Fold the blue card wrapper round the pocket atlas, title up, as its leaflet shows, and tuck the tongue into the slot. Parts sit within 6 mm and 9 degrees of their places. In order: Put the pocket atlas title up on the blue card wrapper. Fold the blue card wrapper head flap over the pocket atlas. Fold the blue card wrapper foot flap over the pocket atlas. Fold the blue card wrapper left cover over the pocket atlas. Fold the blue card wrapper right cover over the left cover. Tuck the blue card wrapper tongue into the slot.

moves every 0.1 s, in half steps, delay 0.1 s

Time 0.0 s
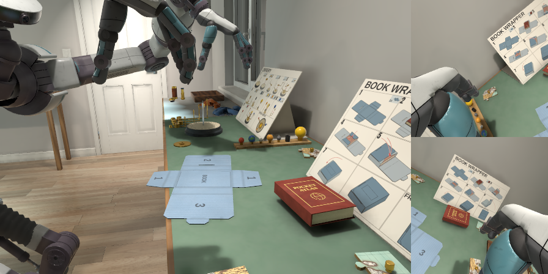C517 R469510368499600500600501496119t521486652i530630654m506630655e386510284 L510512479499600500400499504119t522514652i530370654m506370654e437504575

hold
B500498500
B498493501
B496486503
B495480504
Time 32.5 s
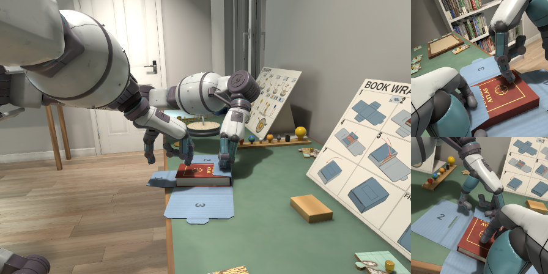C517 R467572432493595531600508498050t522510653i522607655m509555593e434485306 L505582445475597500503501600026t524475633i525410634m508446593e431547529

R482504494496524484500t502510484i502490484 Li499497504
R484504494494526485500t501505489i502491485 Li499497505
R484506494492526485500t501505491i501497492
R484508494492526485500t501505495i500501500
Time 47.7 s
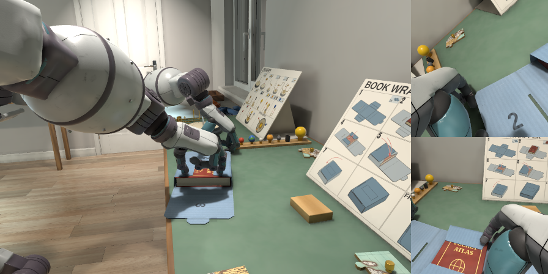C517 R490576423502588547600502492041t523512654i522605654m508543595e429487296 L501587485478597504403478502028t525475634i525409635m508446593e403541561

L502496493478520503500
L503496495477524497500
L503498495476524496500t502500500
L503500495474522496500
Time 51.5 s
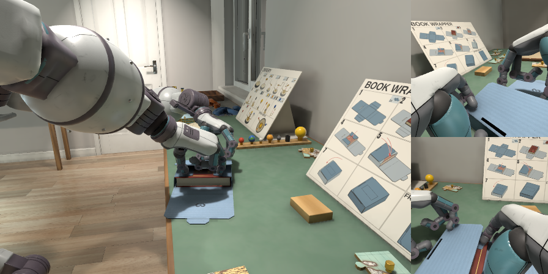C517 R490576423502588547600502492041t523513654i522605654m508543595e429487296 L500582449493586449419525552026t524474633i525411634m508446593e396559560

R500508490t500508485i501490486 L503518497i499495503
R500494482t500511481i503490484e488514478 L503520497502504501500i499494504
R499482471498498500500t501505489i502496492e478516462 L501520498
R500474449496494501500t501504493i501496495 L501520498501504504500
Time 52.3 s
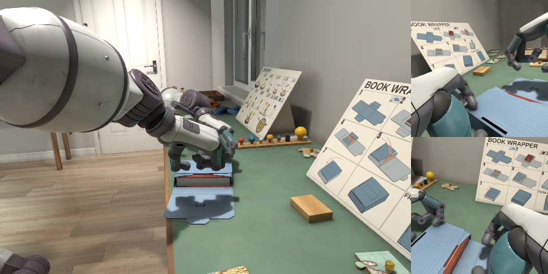C517 R489570406498592539600500505026t524527633i524593638m509554591e419488283 L500582449493585449421526555026t524474633i525410634m508446593e396560560

R511500454473462492500t500499500i501497496m500500498e481500482
R508506451475464490500i500500499m500500501e480514476
R508508449476464487500t500502499i500499499m500500501e476518471
R508516447476462485500t501500500e478510477 Li497492505
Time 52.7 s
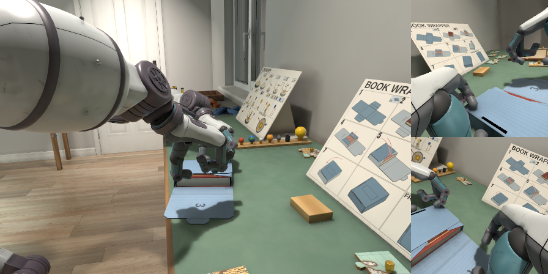C517 R490570395497598519594497533026t524526633i525591635m509554592e415490278 L501582449493586449421527555027t524474633i525410634m508446593e396560560

R506522449478464485500t500499500e476502477
R505540445480466484500t500499500e475512475
R505552445482470484500e478520477
R504554458489482490500e486522483
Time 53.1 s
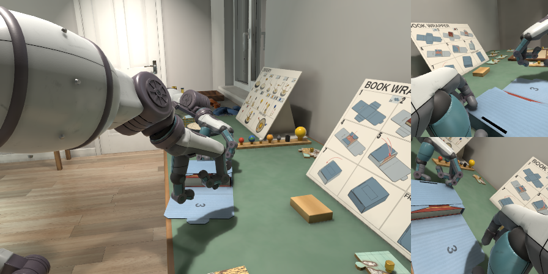C517 R491576383506600504581493558026t524526633i525590635m509555593e409492272 L500582449493585449421527555027t524474633i525410635m508446593e396560560

R503546479e493516489
R502536491e499514494 Li497491505
R501530496
R503518497
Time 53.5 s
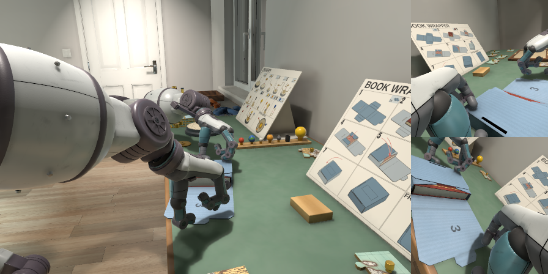C517 R491585378509600501578492562026t524526633i525590635m509555593e407496269 L501582449493586449421527555026t524474633i525410635m508446593e396560560

hold
Li497490505
hold
R504506501
R507512504500498500500
R508520508
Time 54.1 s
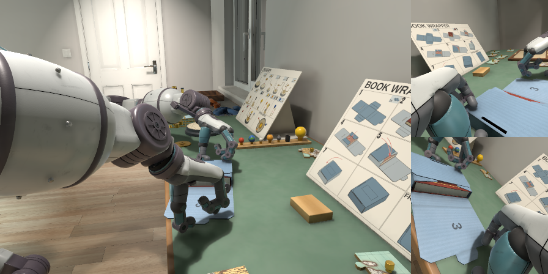C517 R491586378509600501578492562026t524526633i525590635m509555593e407498269 L500582449493586449421527555027t524474633i525410635m508446593e396560560

R508520508 Li497490505
R506514507
R505508505
R504508507
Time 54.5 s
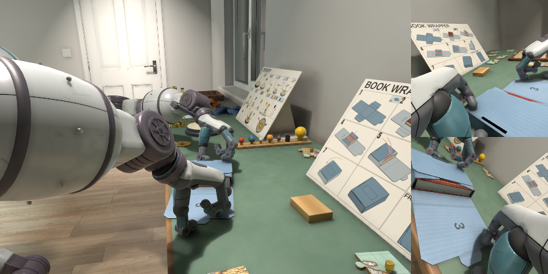C517 R492589380509600501577492563027t524526633i525590635m509555593e410499270 L500582449493586449421527555027t524474633i525410635m508446593e396560560

R504506509 Li497490505
R504506509t501500501
R504506507
R504506507
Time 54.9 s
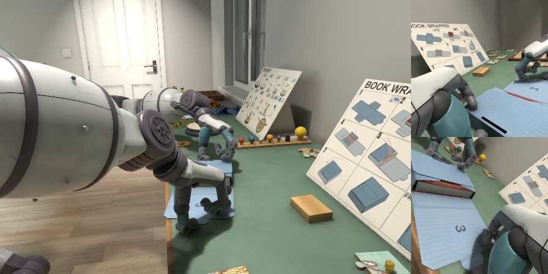C517 R492589381509600501577492563027t523525633i525590635m509555593e411499271 L500582449494585449421527555027t524474633i525409635m508446593e396560560

hold
Li497490505
Rt503501500
hold
R505508505500500502500
R505506505499500504500t504502499
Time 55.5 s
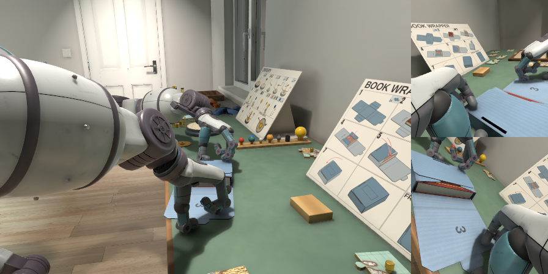C517 R492588382509600501577492563027t522525634i525590635m509555593e411499272 L500582449494586449421527555027t524474633i525409635m508446593e396560560

R505502505496500507500
R506498509489500513500t505503499
R507496513486502518500
R508496515491504521500e533468543 Li497490504
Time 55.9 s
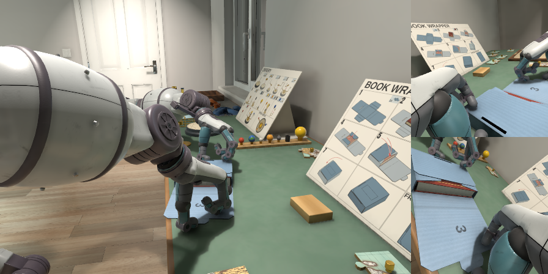C517 R492588382503600497577499564028t523525634i525590635m509555593e414496275 L501582449494586449421527555027t524474633i525409635m508446593e396560560

R510498514497506521500t504504498
R508498517500506516500
R507500519501508512500t505505497 Li497493504
R507508521504510507500t505505497 L501526496502502508500i498494504
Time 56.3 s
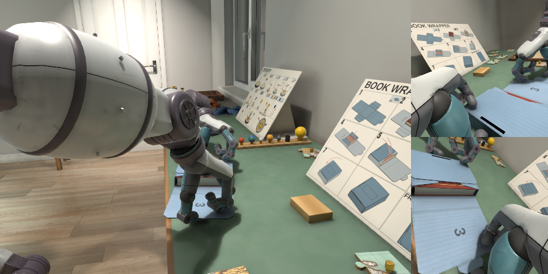C517 R492587383489599493578513562028t523524634i525590635m509555593e418491281 L501582449494586449421527555028t524474633i524406635m508446593e396560560

R507516521507510502500t504505498 Li498495504
R506520517509508496500 Li498497503
R505516513510504489500t499501500
R503512512509500485500t498500501 Li498498503
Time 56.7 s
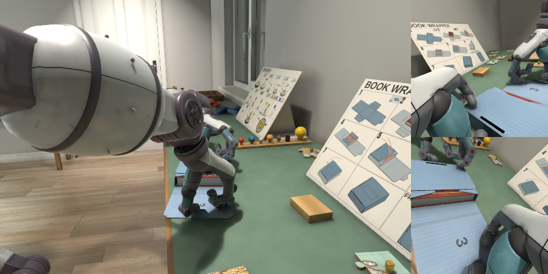C517 R493588388487599498581512558024t528528631i525590635m509555593e420492283 L500582449493585448421527555029t524474633i524405636m508446593e396560560

R500510510509500485500i500501501e491508488 Li498499503
R499510506510500489500t498500501 Li499499503
R502508500506502492500t498499501 Li499500503
R502500491498508500500 Li499500503
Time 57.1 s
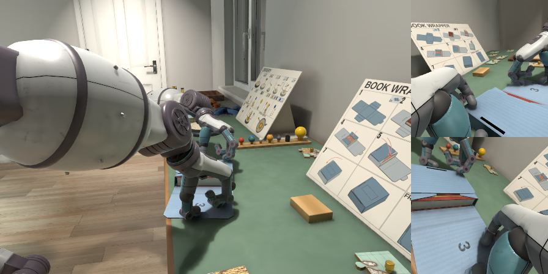C517 R493589390497600505582500558023t526529632i525590635m509555593e418495280 L501582449493585448421527555028t524474633i524406636m508446593e396560559

R504490483492518508500t498498501 Li499501503
R504488472492530508500t498498501e494508491
R502492465494540501500t499498501e487520481 Li499501502
R499500463495546495500 Li499502502
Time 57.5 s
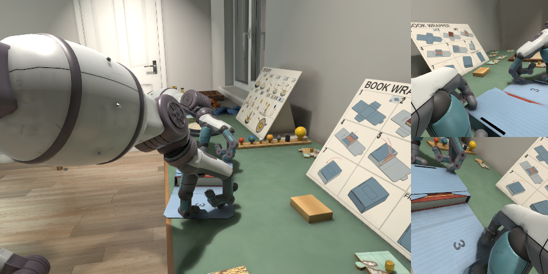C517 R493586387495600502589504546025t524527633i525591635m509555593e417495279 L501582449493585448421527555028t524474633i524407636m508446593e396560559

R501500471492546492500
R500504482490546492500 Li499502502
R502504489487544491500
R502504491486540493500e531486536 Li499503502
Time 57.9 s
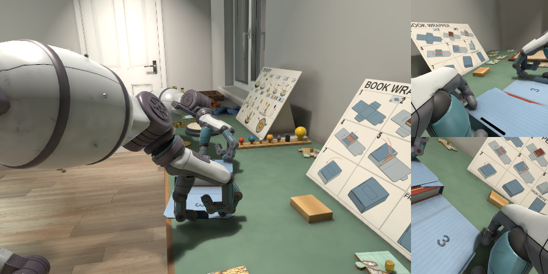C517 R493586380500600498599501513026t524526634i525591635m509555593e417497278 L501582449493585448421527555028t524474633i524407635m508446593e396560559

R502504493488536495500
R503504495488530495500
R503502495489524497500 Li499504502
R501502498494514499500
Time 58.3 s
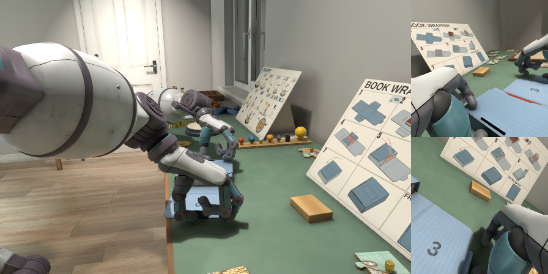C517 R493587377503599490599495486026t524526634i525591635m509555593e423495285 L501582449493585448421527555028t524474633i524408635m508446593e396560559

hold
R502504500498500500500
Li500504501
R502504501
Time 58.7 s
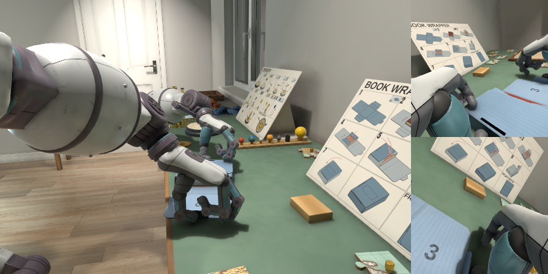C517 R493587377503599487598494480026t524526634i525591635m509555593e425495287 L501582449493585448421527555028t524474633i524408635m508446593e396560559

R502510508500502500500 Li500505501
R501518512500504500500
R500518510
R502514508
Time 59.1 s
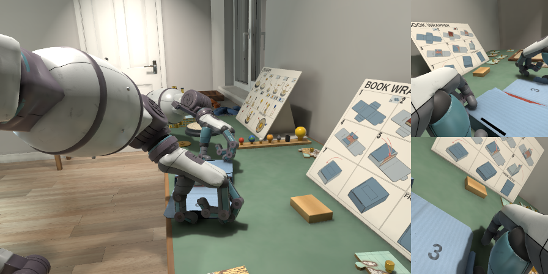C517 R493588378503599487597494478026t524526634i525591635m509555593e426496289 L501582449493585448421527555027t524474633i525408635m508446593e396560559

R502512508t502499500
R502510508 Li500506501
R504510509t504498501
R504508509t504498502
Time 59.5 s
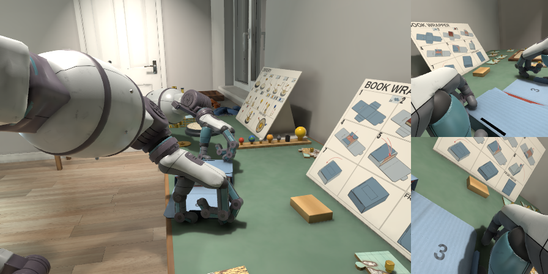C517 R493589379503599487597494478025t522527632i525591635m509555593e427496290 L501582449493585448421527555027t524474633i524408635m508446593e396560559

R502508508t504498502
hold
Rt505497502 Li500506501
hold
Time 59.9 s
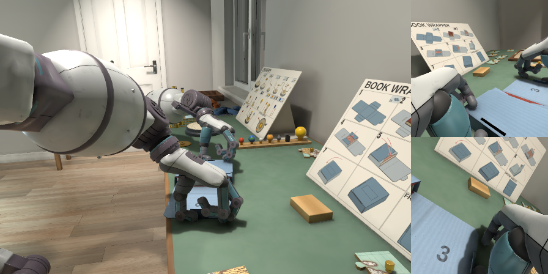C517 R493589380503599487597494478025t522527632i525591635m509555593e428496291 L501582449493585448421527555027t524474633i525408635m508446593e396560559

hold
Rt505497503 Li500507501
R503506505499500504500
R503504505500500508500t506496503
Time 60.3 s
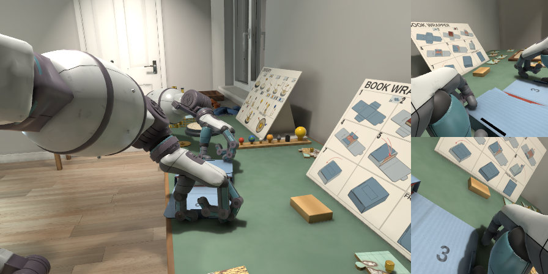C517 R493589380503599487597494478026t523527633i525591635m509555593e428496291 L501582449493585448421527555027t524474633i525409635m508446593e396560559

R505502505504502516500
R505502505506502523500t506497501e501488504
R505500505508498525500 Le502496500
R505500505512494524500
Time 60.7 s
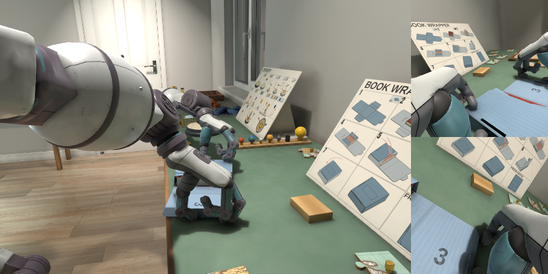C517 R493588380491599490597506478029t524524635i525591635m509555593e428495291 L501582449493585448421527555027t524474633i525409635m508446593e396560559

R505500505518490522500t505500499
R506500507521488519500
R506500507521486511500t504501499
R506498507522482505500t504501499
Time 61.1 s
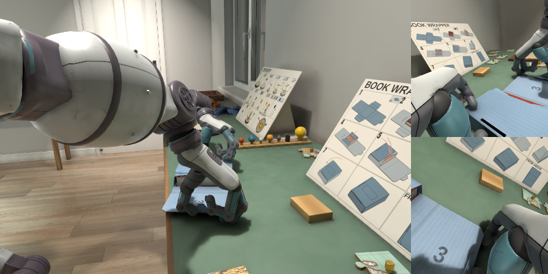C517 R493587381476597500596523487028t525524634i525590635m509555593e425497287 L501582449493585448421527555027t524474633i525409635m508446593e396559560

R506498507522480499500
R505496505523478494500t503502498
R505496505523478492500
R507498504525478492500t501502499 Li500505501
